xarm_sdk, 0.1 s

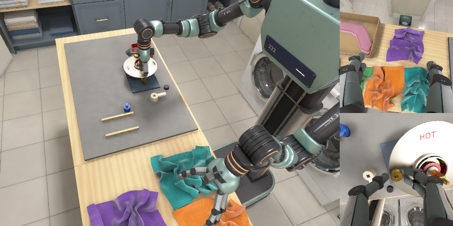R 462 -457 115, 0 0 -100, -24 -97 0, 31, tips 0 -25 145, 12 24 147, -12 24 146. L 603 238 279, 58 0 -82, 0 -100 0, 126, tips 0 75 145, 12 -74 147, -12 -74 147. Base. Camera 810 391 933, -33 -53 -78, -89 44 7
right.set_servo_cartesian([462.5, -456.9, 114.6, -179.7, 0.1, -13.6])
right.set_gripper_position(211)
right.move_thumb(0.0, -24.6, 145.1)
right.move_index(11.5, 23.8, 146.6)
right.move_middle(-11.5, 23.7, 146.5)
left.set_servo_cartesian([603.0, 238.2, 279.1, -179.9, -35.4, 0.0])
left.set_gripper_position(850)
left.move_thumb(0.0, 75.1, 145.4)
left.move_index(11.5, -74.1, 146.5)
left.move_middle(-11.5, -74.1, 146.5)
base.move(0.0, 0.0, 0.0)

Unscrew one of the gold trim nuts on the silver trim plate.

right.set_servo_cartesian([461.8, -456.8, 114.3, -180.2, 0.2, -41.6])
right.set_gripper_position(209)
right.move_thumb(0.0, -24.7, 145.1)
right.move_index(11.5, 23.5, 146.5)
left.set_servo_cartesian([603.0, 238.1, 279.2, -179.8, -35.4, -0.1])
base.move(0.1, 0.0, 0.0)
